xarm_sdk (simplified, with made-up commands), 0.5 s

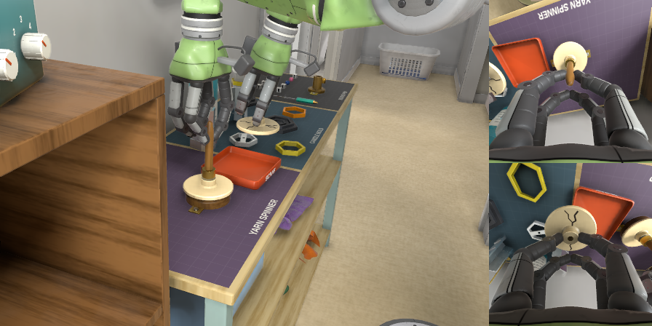R 518 -5 97, 24 9 -97, -36 93 0, 19, tips 19 -17 146, 18 18 146, -18 6 142, -18 -6 142. L 503 166 114, 0 0 -100, 6 100 0, 6, tips 18 10 145, 18 -12 145, -18 -5 145, -18 3 145. Camera 83 694 386, 48 -76 -43, -83 -55 5
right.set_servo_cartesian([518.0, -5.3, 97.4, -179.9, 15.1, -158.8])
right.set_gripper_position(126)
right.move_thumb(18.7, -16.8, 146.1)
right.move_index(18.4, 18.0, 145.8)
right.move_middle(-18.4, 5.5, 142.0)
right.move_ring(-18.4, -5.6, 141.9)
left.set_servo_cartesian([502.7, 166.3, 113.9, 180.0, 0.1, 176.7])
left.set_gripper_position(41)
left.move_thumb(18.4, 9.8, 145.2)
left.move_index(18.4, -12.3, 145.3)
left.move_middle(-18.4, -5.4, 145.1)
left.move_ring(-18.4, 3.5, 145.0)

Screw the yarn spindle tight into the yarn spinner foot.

right.set_servo_cartesian([517.8, -5.8, 97.8, -179.9, 15.2, -158.8])
right.set_gripper_position(29)
right.move_thumb(18.4, -1.0, 139.5)
right.move_index(21.4, -6.0, 134.8)
right.move_middle(-18.4, -5.4, 136.7)
right.move_ring(-18.4, 4.9, 136.7)
left.set_servo_cartesian([488.9, 149.1, 114.5, 179.9, 0.2, 107.4])
left.set_gripper_position(0)
left.move_thumb(18.4, -22.2, 124.3)
left.move_index(18.4, 31.0, 111.9)
left.move_middle(-18.4, 36.6, 110.2)
left.move_ring(-18.4, -38.4, 109.0)
